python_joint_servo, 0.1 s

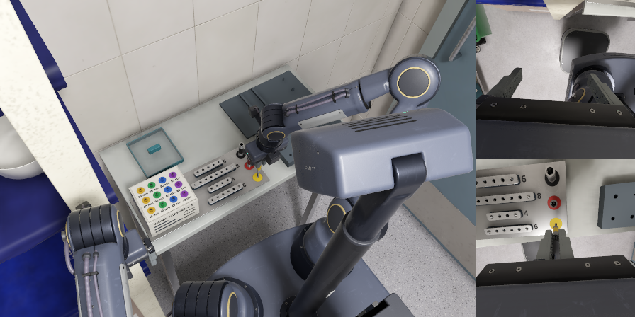R joints 19 21 45 126 -50 51 59, 360 -136 953, 14 0 -99, 1 -100 0, 10. L joints -34 -36 -17 120 -29 101 16, 190 312 1124, 0 0 -100, 0 -100 0, 110. Torso joints 516. Base. Camera -126 276 1944, 45 -31 -84, -52 -85 4
right.servo_j([0.331, 0.374, 0.791, 2.202, -0.867, 0.898, 1.028])
right.gripper.move(0.010)
left.servo_j([-0.585, -0.621, -0.291, 2.087, -0.505, 1.763, 0.286])
left.gripper.move(0.110)
torso.move(0.516)
base.move(0.000, 0.000, 0.000)

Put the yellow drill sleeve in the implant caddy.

right.servo_j([0.328, 0.379, 0.787, 2.201, -0.873, 0.896, 1.033])
right.gripper.move(0.000)
